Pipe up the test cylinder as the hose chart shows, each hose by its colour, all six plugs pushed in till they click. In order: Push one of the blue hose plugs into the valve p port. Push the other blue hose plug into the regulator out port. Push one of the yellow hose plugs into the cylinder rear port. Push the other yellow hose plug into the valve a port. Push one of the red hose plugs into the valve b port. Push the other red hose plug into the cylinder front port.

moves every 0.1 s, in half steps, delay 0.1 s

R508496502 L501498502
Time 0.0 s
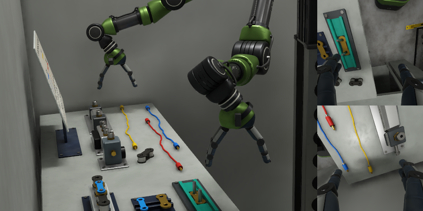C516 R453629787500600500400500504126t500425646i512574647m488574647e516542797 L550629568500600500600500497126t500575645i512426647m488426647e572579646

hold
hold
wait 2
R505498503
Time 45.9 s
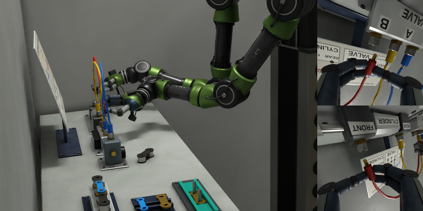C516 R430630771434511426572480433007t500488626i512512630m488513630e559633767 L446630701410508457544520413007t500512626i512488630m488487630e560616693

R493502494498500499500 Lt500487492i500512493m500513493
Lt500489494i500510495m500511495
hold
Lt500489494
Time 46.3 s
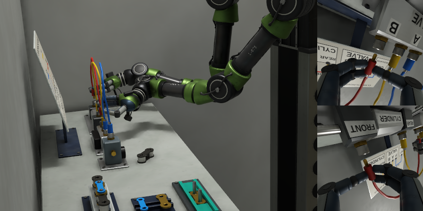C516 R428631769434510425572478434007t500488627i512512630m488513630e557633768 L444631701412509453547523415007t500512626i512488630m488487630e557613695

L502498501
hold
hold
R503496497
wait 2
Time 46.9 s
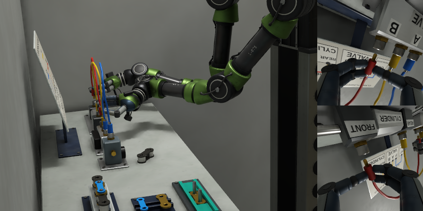C516 R428631769434510425572478434007t500488627i512512630m488513630e557633768 L444631702412509454547523415008t500512627i512488630m488487630e557613695

hold
hold
R504500499497500497500 L503500497503500503500
R504504501491500494500 L505504495507500506500
R506508502488500489500 L505508495510500509500
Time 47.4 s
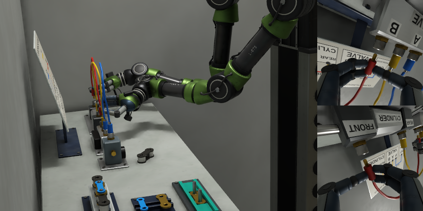C516 R428631769434510425572477434007t500488627i512512630m488513630e557633768 L444631701412509454547524415008t500512627i512488630m488487630e557613695

R504510501 L505510495
R504512499 L505512497
R502512499 L502512499
R502512499 L502512499
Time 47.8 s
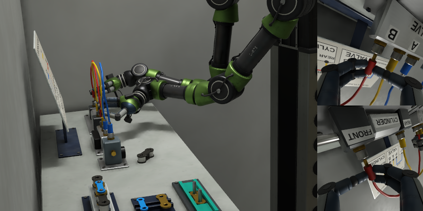C516 R429633769435509425570470435007t500488627i512512630m488513630e557633768 L445633701412508454546529416008t500512627i512488630m488487630e558614694

R502512499 L502512499
R502516499t500512493i500488494m500488494 L502514499
R502520499t500514491i500487492m500487492 L502516499
R502524499t500516489i500485491m500485491 L502518499t500487492i500512493m500513493
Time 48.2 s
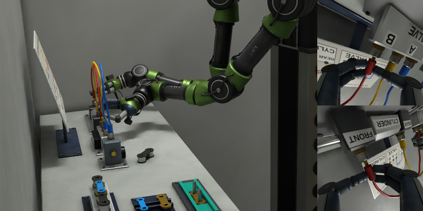C516 R429634769435509425570471435007t500488626i512512630m488513630e557633768 L445635701411507454546529416008t500512627i512487630m488487630e557613694

R502530499 L501522498t500486490i500514492m500514492
R502534499t500515490 L501520498t500485490m500515492
R498500499500500500500m500485492 L498500499500500500500
R501500498501500498500 L500500500
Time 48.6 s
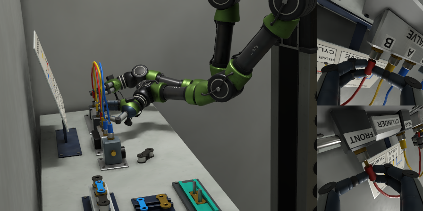C516 R429634770434508425571471435007t500489626i512513630m488514630e557632768 L445636701411507454546530416007t500511626i512487630m488487630e556612695

hold
hold
L502500499
hold
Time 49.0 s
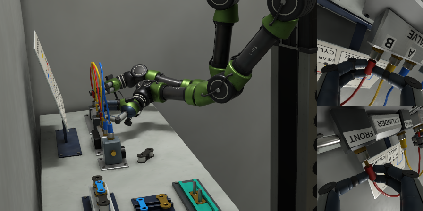C516 R428633769434509425570470435007t500489626i512513630m488513630e557633768 L444636701412507454546530416007t500511626i512487630m488487631e557613694

hold
R504498499500498500500 L502500499501500498500
R504494499
R504490499
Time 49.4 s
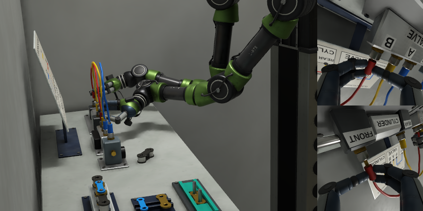C516 R428633769435509425570470435007t500489626i512513630m488513630e557633768 L444636701412508454546529416007t500511626i512487630m488487631e557613694

R504486499500500500500t500512492i500486492m500487492
Rt500509495i500489494m500489494
Rm500490495
hold
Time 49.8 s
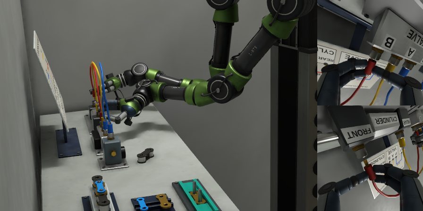C516 R429632770435509425570470436007t500489626i512513630m488513630e557633768 L444636701412508454546529416007t500511626i512487630m488487631e557613694

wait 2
R501498498
R501500498
R501504498
R501508498
R502512499
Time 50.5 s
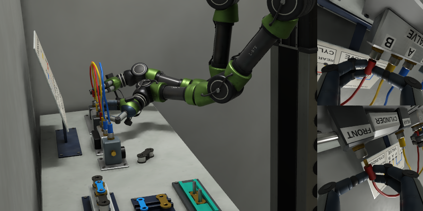C516 R429632769435509425571470436007t500489627i512513630m488513630e557633768 L444636701412508454546529416007t500511626i512487630m488487631e557613694

R502512499
R502512501
R502516501t500510494m500489494
R502520501t500512493i500487493m500487493 L502504499
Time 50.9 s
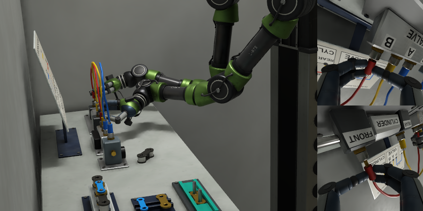C516 R428633769435509425571471436007t500489626i512513630m488513631e557633768 L444636701412508454546529416007t500511626i512487630m488487631e557613694

R502524499t500514491i500486492m500486492 L502510499t500488492i500513493m500513493
R502528499i500485492m500485492 L502514501t500487492
R502532499 L502518501t500486491i500514492m500514492
R498502499500500500500 L498502499500500500500
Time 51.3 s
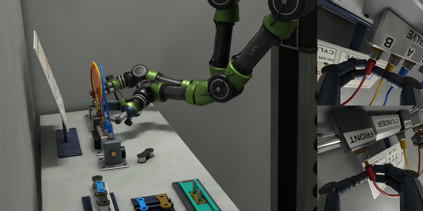C516 R428634769435508425571471436007t500489626i512513631m488514631e556632768 L445636701412508454546530416007t500511627i512487631m488487631e556612694

R500500500501500498500 L498500499
hold
R502502499
L502500499
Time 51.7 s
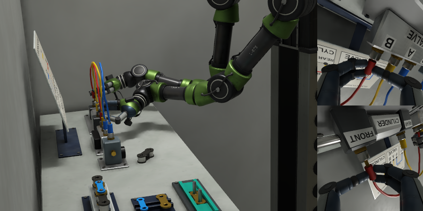C516 R428634770435509425570470436007t500489626i512513631m488513631e556633768 L444636701412508454546530417007t500511626i512487630m488487631e557613694

hold
hold
R504498499 L502500499500500500500
R504494499
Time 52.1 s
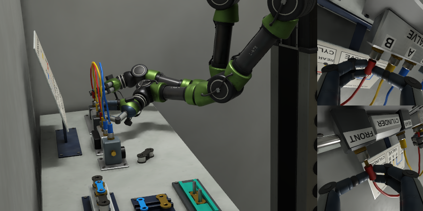C516 R428633770435509425570470435007t500489626i512513631m488513631e557633768 L444636701412508454546530416007t500511626i512487630m488487631e557613694

R504490499
R504486499500500500500t500511493i500487493m500487493
Rt500508496i500490495m500490495
hold
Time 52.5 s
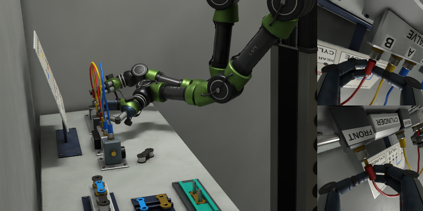C516 R429633770435509425570470435007t500489626i512513631m488513631e557633768 L444636701412508454546530416007t500511626i512487630m488487631e557613694

hold
hold
R500502500
R500504500
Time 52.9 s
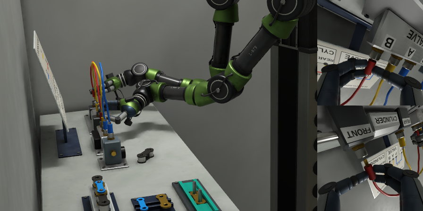C516 R429632770435509425570470435007t500489627i512513631m488513631e557633768 L444636701412508454546530416007t500511626i512487631m488487631e557613694

R500504500
hold
hold
R502500499
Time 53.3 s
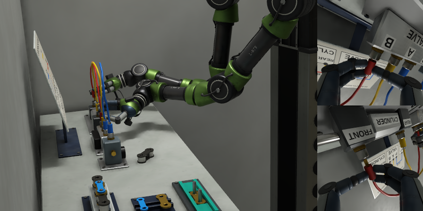C516 R428633770435509425570470436007t500489627i512513631m488513631e557633768 L444636701412508454546530416007t500511626i512487631m488487631e557613694

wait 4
R502502499
R502504501
R502506501
R502506501
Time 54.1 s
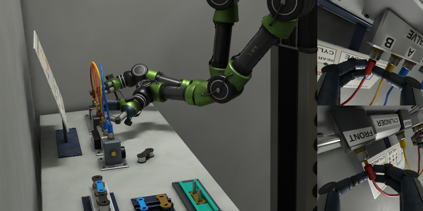C516 R428633770435509425570470436007t500489627i512513631m488513631e557633768 L444636701412508454546530416007t500511626i512487631m488487631e557613694

R502508499t500509495
Rt500511494i500488494m500489494
Rt500512493i500487493m500487493
R502504499t500513492i500486492
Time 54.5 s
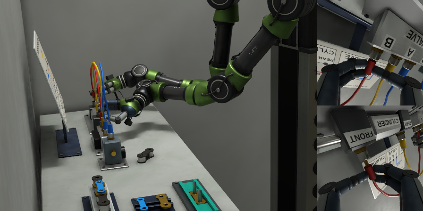C516 R428633770435509425570470435007t500489627i512513631m488513631e557633768 L445636701412508454546530416007t500511626i512487631m488487631e557613694

R502502499
R501502498t500512492
R501500498
R502498501
R504500501
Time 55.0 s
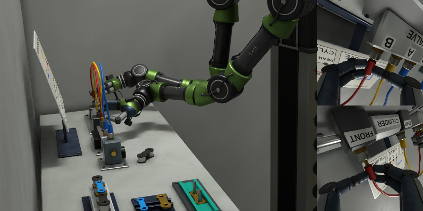C516 R428633770435509425570470435007t500489627i512513631m488513631e557633768 L445636701412508454546530416007t500511626i512487631m488487631e557613694

R504498501
R506496502
R506500500
R504502499t500509495i500489494m500490494
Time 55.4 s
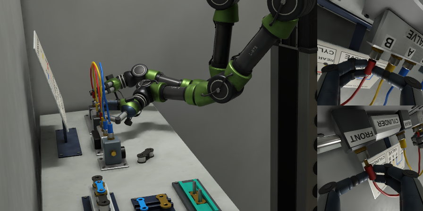C516 R429633770435509425570470435007t500489627i512513631m488513631e557633768 L444636701412508454546530416007t500511626i512487631m488487631e557613694

R502504499t500508496i500490495m500491495
Rm500490495
R501506498t500510494i500488494m500489494
R501504498t500512493i500487493m500487493
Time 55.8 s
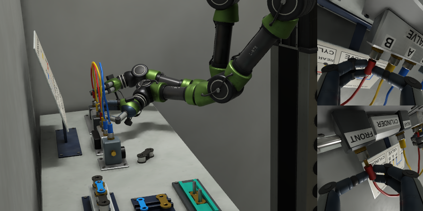C516 R429633770435509425570470435007t500489627i512513631m488513631e557633768 L445636701412508454546530416007t500511626i512487631m488487631e557613694

R503502497t500512492
R503502495
R502500494
R500498494
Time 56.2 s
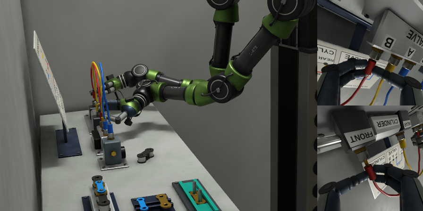C516 R429633770435509425570470435007t500489627i512513631m488513631e557633768 L445636701412508454546530416007t500511626i512487631m488487631e557613694

R500500494
R500498494
R499496496
R499498498
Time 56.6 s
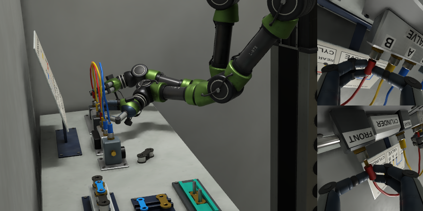C516 R429633769435509425570470435007t500489626i512513631m488513631e557633768 L445636701412508454546530416007t500511626i512487631m488487631e557613694

R498500499t500510494i500488493m500488493
R500502500t500508496i500490495m500491495
R502504501
R502506499
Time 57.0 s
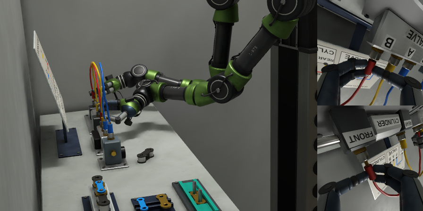C516 R428634769435509425570470436007t500489627i512513631m488513631e557633768 L445636701412508454546530416007t500511626i512487631m488487631e557613694

R502508499
R502508499
R502508499t500510494i500488494m500489494
R502508499t500512493i500487493m500488493
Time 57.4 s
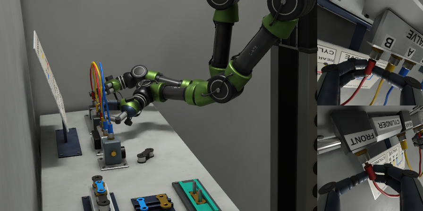C516 R428634769435509425570470435007t500489627i512513631m488513631e557633768 L445636701412508454546530416007t500511626i512487631m488487631e557613694

R502508499501500498500m500487493
R502510499
R502508499501498496500
R503510497
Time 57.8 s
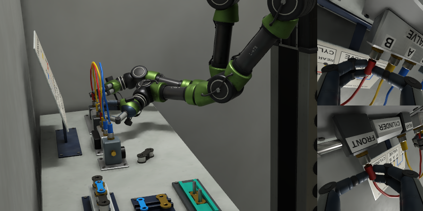C516 R428635769435509425570470435007t500489627i512513631m488513631e557633768 L445636701412508454546530416007t500511626i512487631m488487631e557613694

R502512499
R502514499502500499500
R502514499503500497500
R503514497
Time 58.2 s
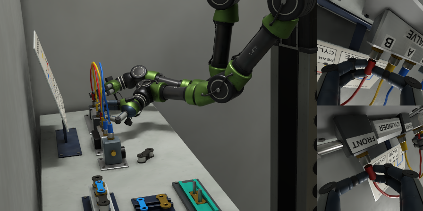C516 R428636769435510424570470436007t500489627i512513631m488513631e556633768 L445636701412508454546530416007t500511626i512487631m488487631e557613694

R503516497503500495500
hold
R504516499502500494500
R504516499502500492500
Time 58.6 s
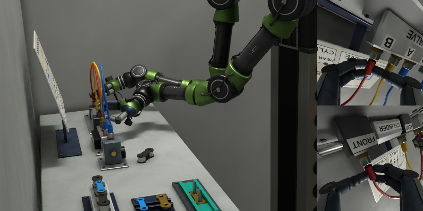C516 R428636769435512425570470435007t500489627i512513631m488514631e556633768 L445636701412508454546530416007t500511626i512487631m488487631e557613694

R503516497503500490500
R503516497504500491500
R503516497504500493500
R505516497504500493500
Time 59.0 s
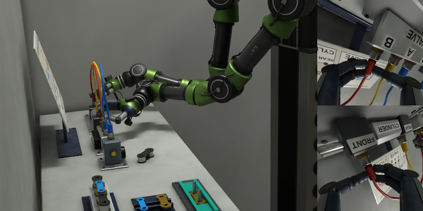C516 R428636769435515425568468434007t500489627i512513631m488514631e556633768 L445636701412508454546530416007t500511626i512487631m488487631e557613694

R505516497504500493500
R500500500499500502500
hold
hold
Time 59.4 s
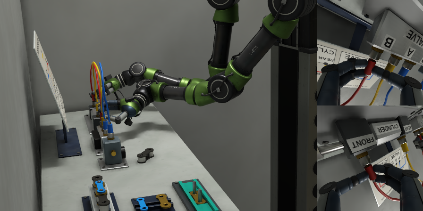C516 R428636769436518426567468434007t500489627i512513631m488513631e555633768 L445636701412508454546530416007t500511626i512487631m488487631e557613694

hold
hold
R501502498
R501506498 L502506499
R501512498 L502510499
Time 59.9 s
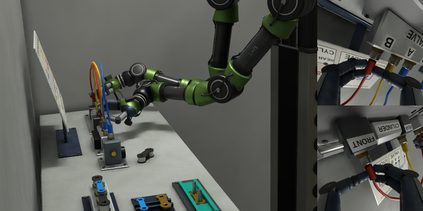C516 R428636769435516426568468434007t500489627i512513631m488513631e556633768 L445636701412508454546530416007t500511626i512487631m488487631e557613694

R502516499 L501516498
R501520498 L501520498
R501524498 L501524498
R501530498 L501528498
